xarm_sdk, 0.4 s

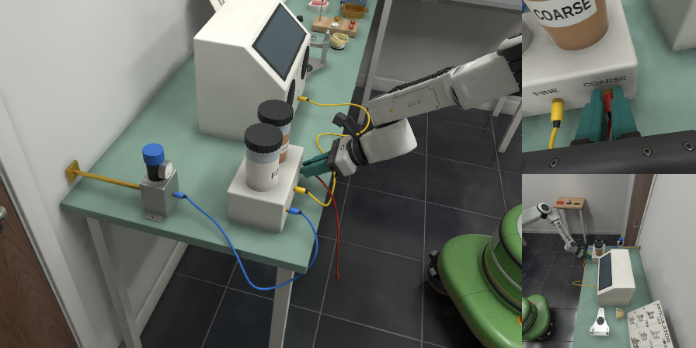R 878 -55 920, 69 -39 -61, -50 -87 -1, 13. Base. Camera 1211 722 1644, -20 -72 -67, -97 23 4
arm.set_servo_cartesian([877.6, -55.2, 919.8, -179.4, -52.3, -30.1])
arm.set_gripper_position(113)
base.move(0.0, 0.0, 0.0)

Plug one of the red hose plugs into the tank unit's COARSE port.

arm.set_servo_cartesian([874.5, -54.6, 920.5, -180.2, -52.1, -29.5])
arm.set_gripper_position(213)
base.move(-0.2, 0.1, 0.0)
